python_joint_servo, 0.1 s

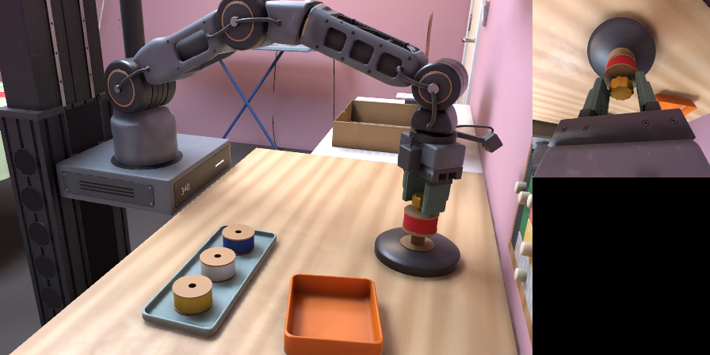R joints 11 57 53 0 71 131, 659 -113 106, -1 0 -100, 62 -79 -1, 43. Torso joints 469. Base. Camera 657 -873 426, -31 88 -37, 94 34 0
arm.servo_j([0.187, 0.996, 0.919, 0.001, 1.234, 2.291])
arm.gripper.move(0.043)
torso.move(0.469)
base.move(0.000, 0.000, 0.000)

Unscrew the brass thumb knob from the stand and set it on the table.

arm.servo_j([0.187, 0.996, 0.918, 0.001, 1.234, 2.283])
arm.gripper.move(0.026)
